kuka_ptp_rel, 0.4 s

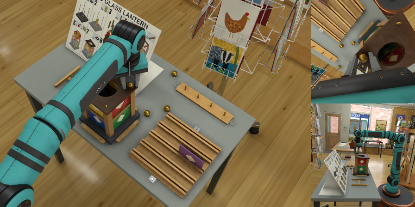R joints -10 -3 95 0 88 -46, 620 97 212, 0 0 -100, -82 57 0, 33. Camera 78 -397 1172, 46 32 -83, 62 -78 4

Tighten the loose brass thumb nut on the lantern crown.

PTP_REL {A1 -0.04, A2 -0.09, A3 0.10, A4 -0.09, A5 -0.22, A6 -46.59}
